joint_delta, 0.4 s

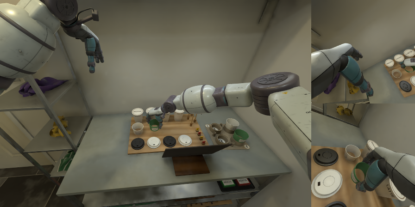R joints 100 32 -119 81 88 -23 6, 788 -82 93, 1 -1 -100, 69 72 0, 74, tips 21 12 153, 34 106 155, 9 105 155. L joints 90 39 -46 100 56 -103 43, 743 197 561, 0 0 -100, -100 0 0, 119, tips 22 14 152, 30 -130 154, 6 -130 154. Torso joints 550. Base. Camera 140 -10 746, 81 -10 -58, -12 -99 0

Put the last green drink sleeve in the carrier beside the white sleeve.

R523600489570521501451498t500501500i500498500m500498500 L503501501501501499500500 T499 B500500500
